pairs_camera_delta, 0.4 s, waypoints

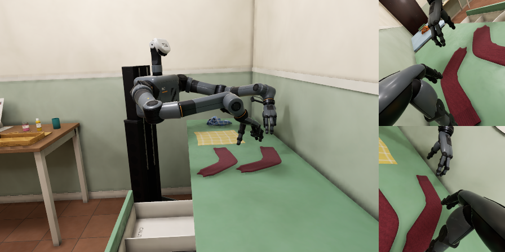R 285 69 1205, 4 96 27, 90 -15 42, 96, tips 17 -13 122, 29 106 123, 6 107 125, -13 41 67. L 439 15 1419, 4 96 26, 10 -27 96, 96, tips 17 13 122, 29 -106 123, 6 -107 125, -13 -40 67. Base. Camera 1338, -4 -96 -26

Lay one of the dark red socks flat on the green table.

R: position x=+1 y=+22 z=+6 rotation rx=+0.0 ry=+0.0 rz=+0.1 thumb thumb_x=+0 thumb_y=+0 thumb_z=+0 index index_x=+0 index_y=-1 index_z=+1 middle middle_x=+0 middle_y=-1 middle_z=+0 ring ring_x=+0 ring_y=+0 ring_z=+0 | L: position x=+1 y=+21 z=+6 thumb thumb_x=+0 thumb_y=+0 thumb_z=+0 index index_x=+0 index_y=+1 index_z=+0 middle middle_x=+0 middle_y=+1 middle_z=+0 ring ring_x=+0 ring_y=+0 ring_z=+1 | base forward=+0 left=+0 turn_left=+0.0
